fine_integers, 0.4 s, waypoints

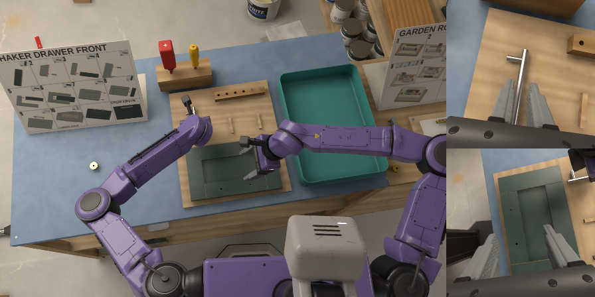R 402 46 1026, -5 47 -88, 100 10 -1, 67. L 593 202 908, 49 6 -87, 13 -99 0, 22. Base. Camera 86 125 2066, 33 -1 -94, -4 -100 0
40179,4635,102554,-18403,-20275,-4554,6733,59254,20235,90848,-30017,-1931,-7964,2200,0,0,0

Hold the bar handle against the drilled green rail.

40113,4642,102566,-18396,-20279,-4558,6733,60122,20269,88926,-29982,-1922,-8011,2148,7,2,-3
